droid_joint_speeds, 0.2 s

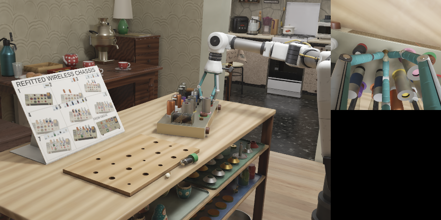R joints 94 57 -80 62 -92 92 95, 665 -428 80, 6 7 -100, 0 100 7, 9, tips 0 -11 198, 9 5 198, -9 5 199. Torso joints 254. Base. Camera -108 1177 548, 51 -81 -28, -84 -54 3

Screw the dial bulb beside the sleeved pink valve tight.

[-0.01, 0.00, 0.02, 0.01, -0.03, 0.01, 0.57, 1.00, 0.000, 0.000, 0.000, 0.000, 0.000, 0.000, 0.000, 0.000, 0.000, 0.000, 0.000, 0.000, 0.00]
